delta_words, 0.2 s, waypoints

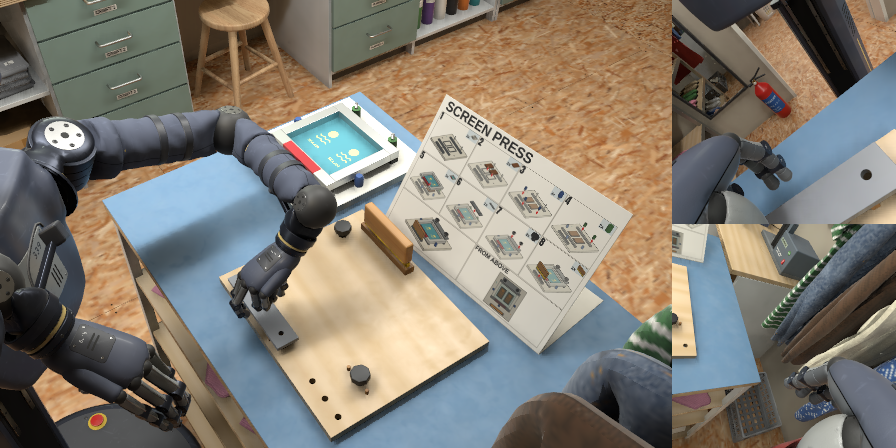R -236 734 425, 0 100 0, 99 0 -15, 96, tips 15 -12 123, 21 106 124, 4 106 125, -13 107 122, -28 104 102. L -131 1017 778, -2 100 -1, 84 2 55, 60, tips 15 -9 124, 23 -84 125, 6 -84 125, -10 -40 66, -22 -39 60. Base. Camera 1933, 0 72 69, 100 0 0

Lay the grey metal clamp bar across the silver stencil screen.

R near 1t500500500 L tipaway 0 open 1t500500500i500500500m500500500r500500500l500500499 B500500500
